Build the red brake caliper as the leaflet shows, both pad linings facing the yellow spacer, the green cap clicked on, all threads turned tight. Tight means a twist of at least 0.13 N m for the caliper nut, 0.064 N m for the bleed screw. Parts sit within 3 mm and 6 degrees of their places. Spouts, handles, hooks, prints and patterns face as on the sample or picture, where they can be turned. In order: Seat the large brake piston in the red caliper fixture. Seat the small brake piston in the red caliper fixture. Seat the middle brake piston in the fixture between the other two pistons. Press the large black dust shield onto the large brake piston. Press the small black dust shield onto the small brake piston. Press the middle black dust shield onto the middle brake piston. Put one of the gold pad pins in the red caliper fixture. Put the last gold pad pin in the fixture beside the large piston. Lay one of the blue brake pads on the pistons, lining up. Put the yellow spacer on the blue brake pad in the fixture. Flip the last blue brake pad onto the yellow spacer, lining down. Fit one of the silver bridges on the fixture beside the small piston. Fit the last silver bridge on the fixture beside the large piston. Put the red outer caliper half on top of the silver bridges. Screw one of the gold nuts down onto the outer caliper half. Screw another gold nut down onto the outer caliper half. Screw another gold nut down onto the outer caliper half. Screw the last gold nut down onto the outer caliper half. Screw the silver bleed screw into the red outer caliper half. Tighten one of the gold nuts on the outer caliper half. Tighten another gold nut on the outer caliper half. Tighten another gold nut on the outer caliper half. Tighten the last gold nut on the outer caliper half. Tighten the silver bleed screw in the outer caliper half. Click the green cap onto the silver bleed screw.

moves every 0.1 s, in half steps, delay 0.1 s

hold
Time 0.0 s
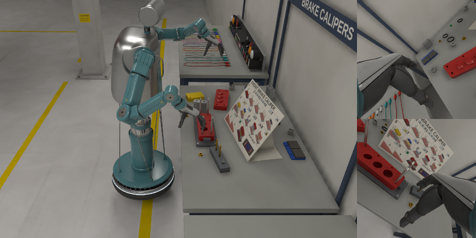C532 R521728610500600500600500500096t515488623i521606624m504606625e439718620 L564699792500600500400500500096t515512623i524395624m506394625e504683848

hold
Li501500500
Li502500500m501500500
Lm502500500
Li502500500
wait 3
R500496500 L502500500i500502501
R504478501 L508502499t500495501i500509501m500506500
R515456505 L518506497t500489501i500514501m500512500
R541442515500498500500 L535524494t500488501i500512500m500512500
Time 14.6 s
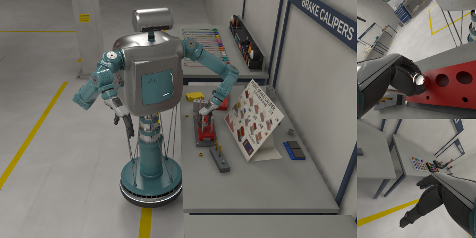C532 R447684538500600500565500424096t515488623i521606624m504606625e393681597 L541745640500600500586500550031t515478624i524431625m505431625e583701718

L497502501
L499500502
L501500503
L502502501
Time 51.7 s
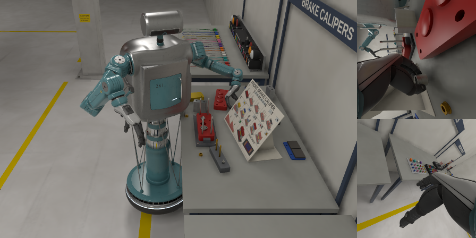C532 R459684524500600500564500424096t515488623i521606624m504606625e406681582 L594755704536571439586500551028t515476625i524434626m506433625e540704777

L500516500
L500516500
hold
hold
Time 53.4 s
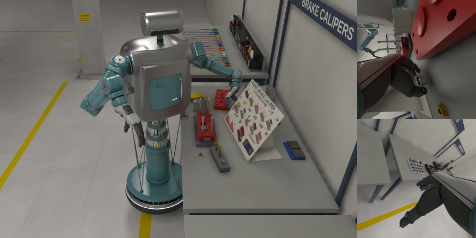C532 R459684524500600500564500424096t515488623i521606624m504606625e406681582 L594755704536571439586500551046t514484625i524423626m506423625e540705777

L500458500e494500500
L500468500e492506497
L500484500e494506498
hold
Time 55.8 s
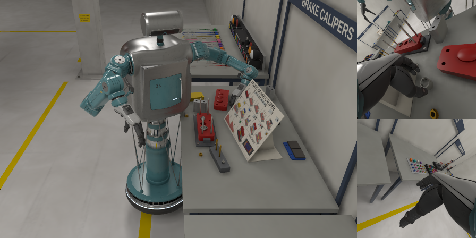C532 R459684524500600500564500424096t515488623i521606624m504606625e406681582 L595749703500600500570500571050t515486625i524421626m507421626e570693771

L500538500
L500522500
L500506500
L500500500
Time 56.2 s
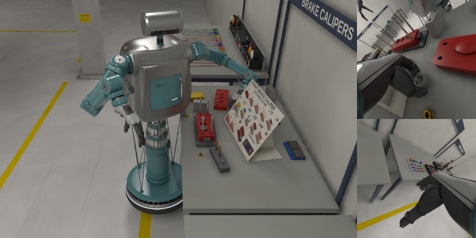C532 R459684524500600500564500424096t515488623i521606624m504606625e406681582 L596756703500600500570500571050t515486625i524421626m507421626e570695770

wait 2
Lt500495500i500506500m500505500
L500502500
Lt500494500i500506500m500505500
Lt500495500i500507500m500505500
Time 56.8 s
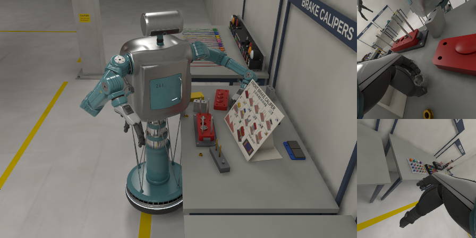C532 R459684524500600500564500424096t515488623i521606624m504606625e406681582 L596756703500600500570499571040t515481625i524427626m507425625e570695770

Lt500495500i500507500m500505500
Lt500495500i500508500m500505500
Lt500495500i500508500m500506500
Lt500499499i500503499m500505500
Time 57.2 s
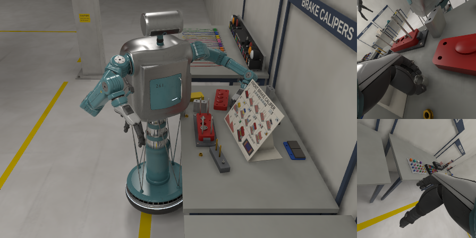C532 R459684524500600500564500424096t515488623i521606624m504606625e406681582 L596756703500600500570499571030t515477625i524433627m507431626e570695770

Lm500506500
Lt500496499i499505498m500501499
Lt501491499i499507499m500501499
Lt501486498i499508499m500502499
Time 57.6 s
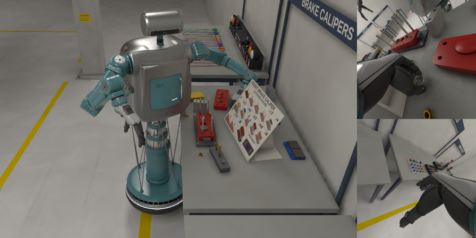C532 R459684524500600500564500424096t515488623i521606624m504606625e406681582 L596756703500600500570499571028t515478625i524435626m507434625e570695770

Lt501485497i499508498m500504498
L500492500i499509498
L498480499m500505498
L489464496
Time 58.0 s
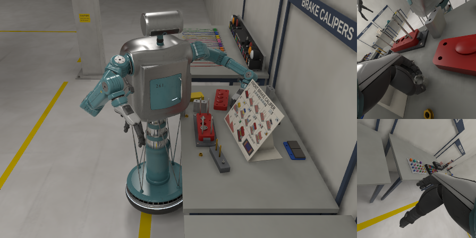C532 R459684524500600500564500424096t515488623i521606624m504606625e406681582 L596755703500600500570499571027t514476625i525435626m507434625e570695770

L474450490499502502500e493486512
L454444485499504502500t502486497i498510497e491486514
L436440478500506500500e487492512
L426440468500508500500e495492507
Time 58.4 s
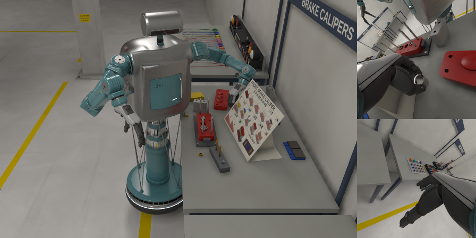C532 R459684524500600500564500424096t515488623i521606624m504606625e406681582 L589744701500600500571500570027t514476625i525435626m507434625e569693772

L429438456500508500500
L442438442499508502500
L463438429499508502500
L481440420499510502500
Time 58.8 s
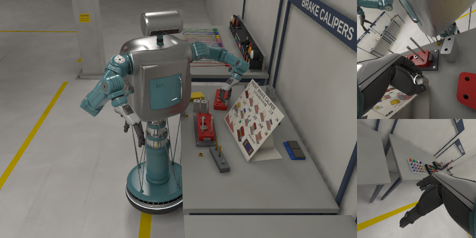C532 R459684524500600500564500424096t515488623i521606624m504606625e406681582 L574730688500600500576500565027t514476625i525436626m507434625e576689769

L495444417499508502500
L502452426500506500500
L504464442
L503478463497502501500
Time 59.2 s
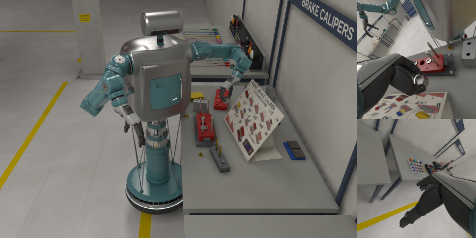C532 R459684523500600500564500424096t515488623i521606624m504606625e406681582 L574720673501600501579499561027t514476625i525436626m507434625e592677755

L503490482497500501500
hold
hold
hold
B495499500
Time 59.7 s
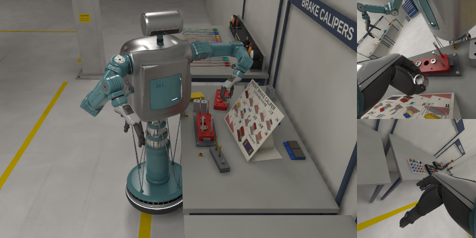C532 R459684524500600500564500424096t515488623i521606624m504606625e406681582 L574718671500600500579500561027t514476625i525436626m507434625e594675754

Lt503486497 B483497501
B469495502
B460493502
B461493502
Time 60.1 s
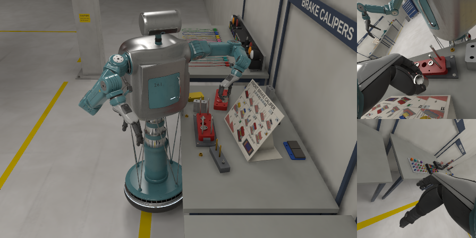C532 R454684531500600500565500424096t515488623i521606624m504606625e399681591 L569718678500600500579500562027t515477625i525436626m507434625e586675763

B473495502
B489498501
hold
hold
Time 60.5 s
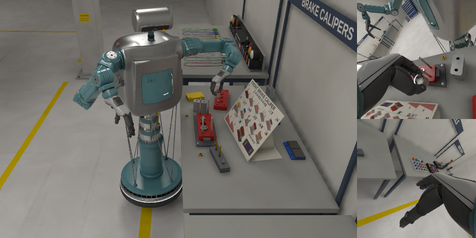C532 R448684539500600500565500424096t515488623i521606624m504606625e394681597 L562718687500600500578500562027t515477625i525436626m507434625e581675769

hold
hold
hold
hold
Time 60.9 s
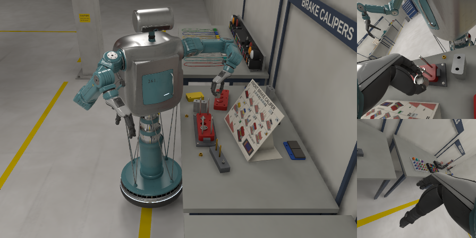C532 R448684538500600500565500424096t515488623i521606624m504606625e394681596 L562718686500600500578500562027t515477625i525436626m507434625e581675769

hold
L501500498
L501504487
L502510471
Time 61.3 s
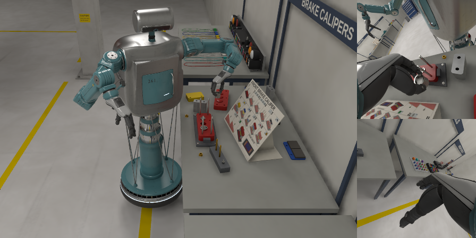C532 R448684538500600500565500424096t515488623i521606624m504606625e394681596 L562719686500600500578500562027t515477625i525436626m507434625e582674768

L503518448500504500500
L501526430500506500500
L493534416500508500500
L479538409500510500500
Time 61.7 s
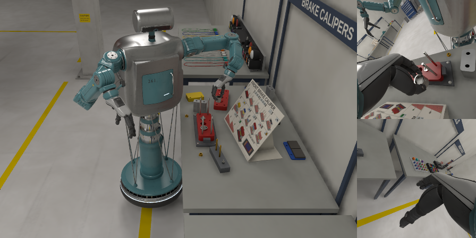C532 R448684538500600500565500424096t515488623i521606624m504606625e394681596 L563723674500600501580500560027t516477625i525436626m507434625e590657751

L454542414498510499500e519450366
L431544429497510501500
L419544450497510501500
L417542466497508501500
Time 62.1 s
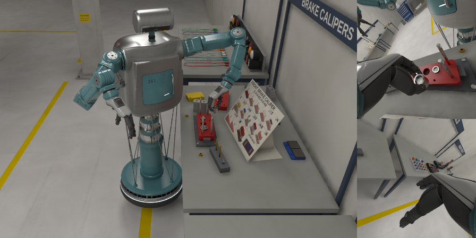C532 R448684538500600500565500424096t515488623i521606624m504606625e395681596 L552732658500600501584499554027t516477625i525436626m507434625e592650725

L437542480
L464540488500502500500
L484524496
hold
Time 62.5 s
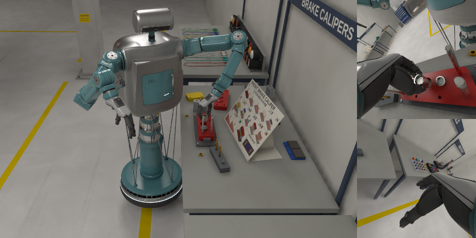C532 R448684538500600500565500424096t515488623i521606624m504606625e395681596 L541741654501600501586499551027t516477625i525436626m507434625e591650713

L500500500497500501500
hold
hold
L499508502t502478494i497513496m499507498
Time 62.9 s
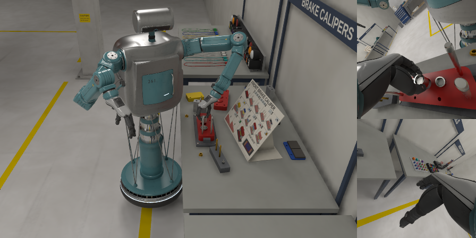C532 R448684538500600500565500424096t515488623i521606624m504606625e394681596 L541741654500600500586500551027t516477625i525436626m507434625e591651714

L497518501t503471490i497517494m499511496
L499520502t503470490
L500514500i497518494
L501506498m500511496
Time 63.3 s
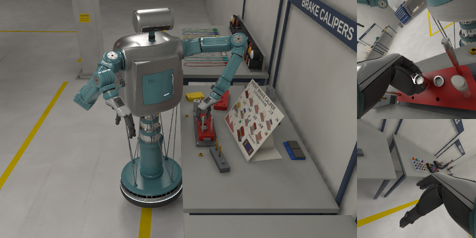C532 R448684538500600500565500424096t515488623i521606624m504606625e394681596 L541744654500600500586500551025t515475624i525436626m506435625e591653713

hold
L498500499
L497502501
L499502502
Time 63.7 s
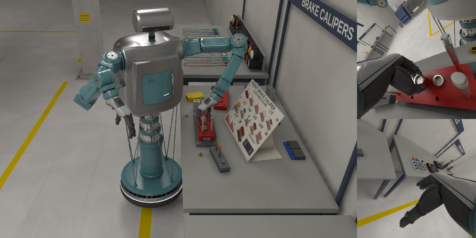C532 R448684538500600500565500424096t515488623i521606624m504606625e394681596 L541745654500600500586500551025t515475624i524435626m507434625e591653712

L503502503
L502502501
L500504500
hold
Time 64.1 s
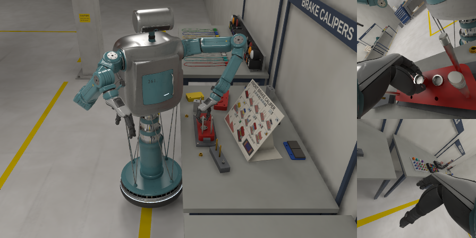C532 R448684538500600500565500424096t515488623i521606624m504606625e394681596 L541745654500600500586500551025t515475624i524435626m507434625e591653712

L500502500
hold
hold
L502510501
L502516501
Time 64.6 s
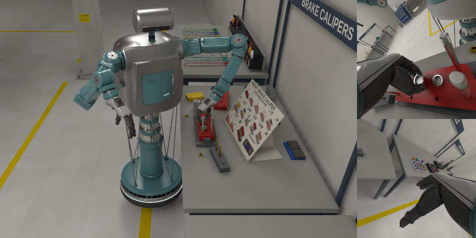C532 R448684538500600500565500424096t515488623i521606624m504606625e394681596 L541745654500600500586500551025t515475624i524435626m507434625e591654712

L504520501
L506524502
L506528502e498512489
L506528500e497508486
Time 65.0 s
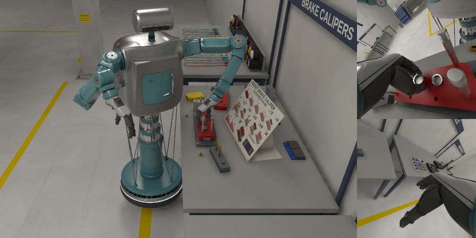C532 R448684538500600500565500424096t515488623i521606624m504606625e394681596 L541747654500600499586500551025t515475624i525435626m507434625e591655711

L506524502m499512495e497506486
hold
L506518502
hold
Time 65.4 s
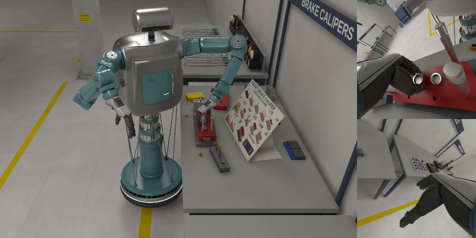C532 R448684538500600500565500424096t515488623i521606624m504606625e394681596 L541748654500600499586501551025t515475624i525435626m506435624e591654710

hold
L506512502t501485496i498509497m500506498
L506506502t500499500i500501500m500501500
L504502501t500501500i500499500m500499500
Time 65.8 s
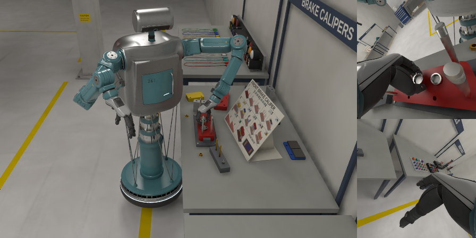C532 R448684538500600500565500424096t515488623i521606624m504606625e394681596 L541748654500600500586500551026t515475624i525434626m506433625e591654710

L504500501t500502500i500499500m500499500
L504500501t500502500i499499500m500499500
L502498501t500503500i499499500m500498500
L502488501t500507500i499490499m500492500
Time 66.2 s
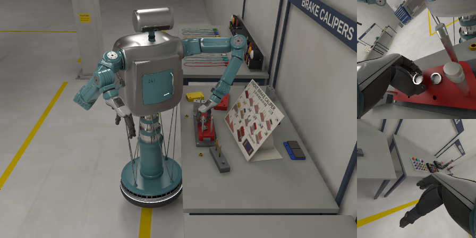C532 R448684538500600500565500424096t515488623i521606624m504606625e394681596 L541748654500600500586500551032t515478624i525431627m506431625e591654711

L501478498t500505500i499490498m500490500
L499470497t500503500m500493500
L499470497i500499499m500499500
L500482500i500502500m500502500
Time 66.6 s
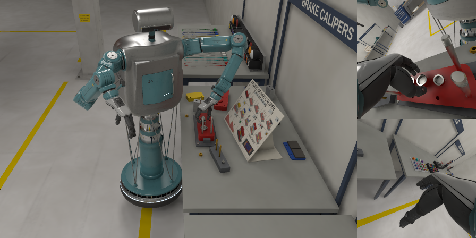C532 R448684538500600500565500424096t515488623i521606624m504606625e394681596 L541742653500600500586500551045t515482624i524422625m506422625e591650713

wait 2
Lm500501500
hold
L500504500t500495500i500505500m500505500
L499508502t500489500i500511500m500510500
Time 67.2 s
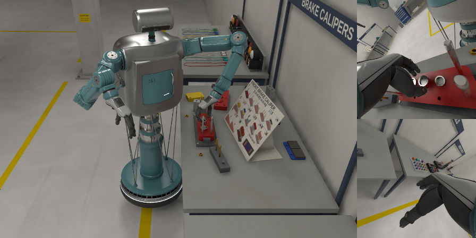C532 R448684538500600500565500424096t515488623i521606624m504606625e394681596 L541742654500600500586500551043t515482624i524424625m506425625e591650713

L499510502t500488500i500511500m500512500
Lt500498500i500501500m500501500
Lt501490498i499504499m500505499
Lt500497500i500503500m500503500
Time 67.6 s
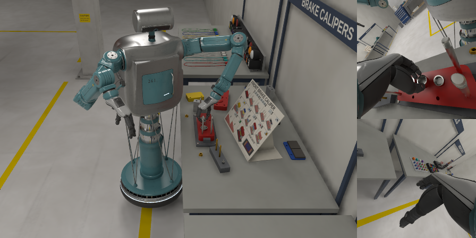C532 R448684538500600500565500424096t515488623i521606624m504606625e394681596 L541743654500600500586500551025t515473624i524433625m506433625e591651713

Lt500495499i500503500m500504499
Lt501487496i499507498m500507497
L500506500t500502500i500499500m500499500
L502514501t500494498i500503499m500503499
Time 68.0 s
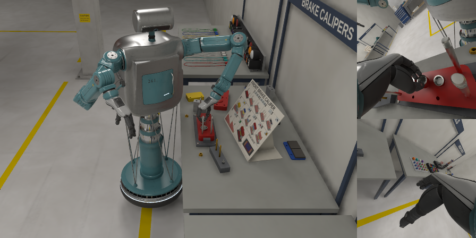C532 R448684538500600500565500424096t515488623i521606624m504606625e394681596 L541743654500600500586500551013t516466623i523437625m506438624e591651713

L502522501t499507502i501498501m500498502
L504528501t499501501m500499501
L504536501t500493498i499503499m500503499
L507540503t502485495i499508498m499507498
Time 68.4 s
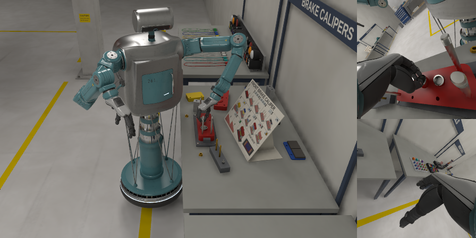C532 R448684538500600500565500424096t515488623i521606624m504606625e394681597 L541745653500600499586501551006t515461621i524439624m506440623e591653712

L509540505t502488496i499506499m500506498
L515538506t501494498i499504500m500503500e500514489
Lt498517505i500496503m501491504e498508489
Li500495503m501490505
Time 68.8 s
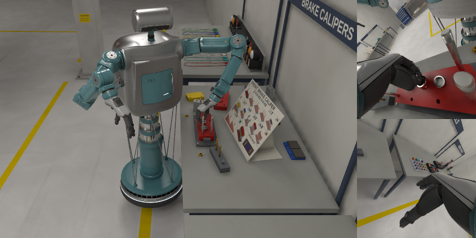C532 R447684538500600500565500424096t515488623i521606624m504606625e394681596 L540746653498600499586502551000t517452619i523442622m506445622e591654711

Li501495504m501489506
Lt500509503i501494504m500490505
Lt500510503i501493503m500490504
Lt500511503i501492503m500490504
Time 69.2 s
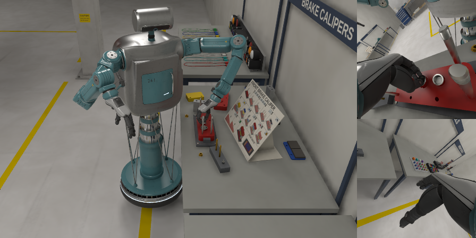C532 R448684538500600500565500424096t515488623i521606624m504606625e394681597 L541747653498600499586502551006t515461622i524441624m506440624e591654711

R505502498 L503502499500500500500t500513503
Lt500515503i500491503
R503500499 Lt500515504i500497501
Lt499514503i499503499m500504498
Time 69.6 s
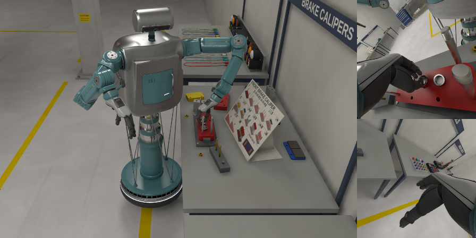C532 R449685538500600500565500424096t515488623i521606624m504606625e394681597 L541746652497600499586503551018t516465623i524433627m506431628e591654712

Lt499514503i500505498m500506497
L507506505t499514502m500506497
L509506510503500497500t499514502
L512508513504500495500
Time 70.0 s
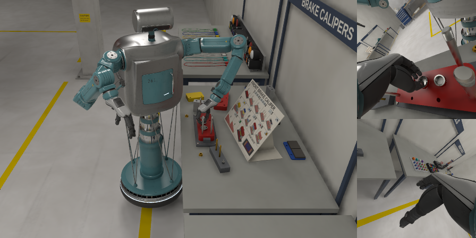C532 R448684538500600500565500424096t515488623i521606624m504606625e394681597 L541746653498600499586502551015t515467624i524437625m506436625e591654711

L511516511t499515502m500501500
L509526510
L509534510t500517503e499514491
L510538508t500518503i499501500
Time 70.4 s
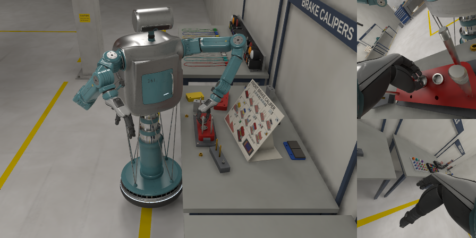C532 R448684538500600500565500424096t515488623i521606624m504606625e394681597 L541747653500600499586500551014t515465623i524437626m506437625e591653711

L512540509t500519503
hold
L503502497500500500500t500520503i499502499
Lt501521504i499503500
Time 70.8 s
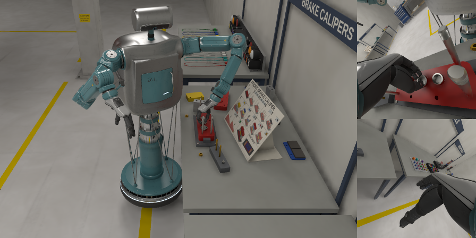C532 R448685538500600500565500424096t515488623i521606624m504606625e394680597 L541747653501600499586500551014t515465623i524436626m506437625e590651709

L504504500499500502500
Lt500494499
Lt500486498i500503499
L502500501t500489498i500499499m500496500
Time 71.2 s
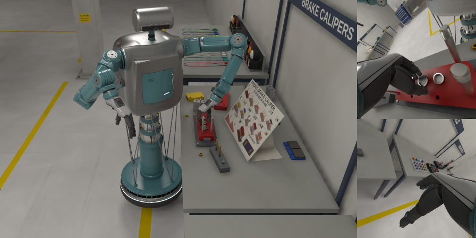C532 R448684538500600500565500424096t515488623i521606624m504606625e394680597 L541746653500600498586501551029t515481626i523437626m506438625e590652710

L504486501i501498499
L501472503
L500464500i500498500
L500470500
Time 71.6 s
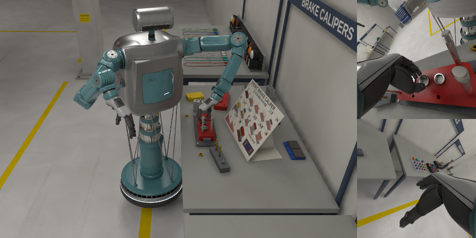C532 R448684538500600500565500424096t515488623i521606624m504606625e394680597 L542743653500600499586501551023t515473625i524435625m506434625e590649712

L500484500
hold
R500500500
hold
L500500500
L500484500
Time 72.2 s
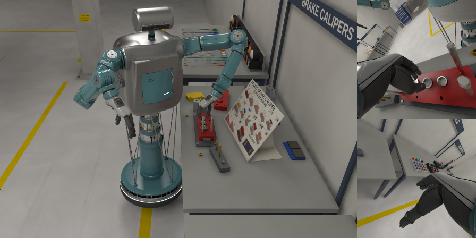C532 R448684538500600500565500424096t515488623i521606624m504606625e394680597 L542740653500600499586501551024t515473625i523434625m506434625e590647713

L500466500
L501440498
L501420498
L500404500
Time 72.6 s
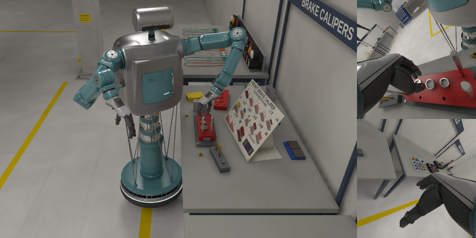C532 R448684538500600500565500424096t515488623i521606624m504606625e394680597 L542730653500600498586501551024t515473625i523434625m506434625e590642718

L500398500
L500398500e487458534
L500404500
L500422500
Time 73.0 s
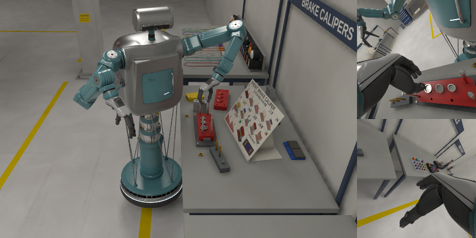C532 R448684538500600500565500424096t515488623i521606624m504606625e394680597 L542709653500600498586501551024t515473625i523434625m506434625e587633725

L500444500
L501468498
hold
hold
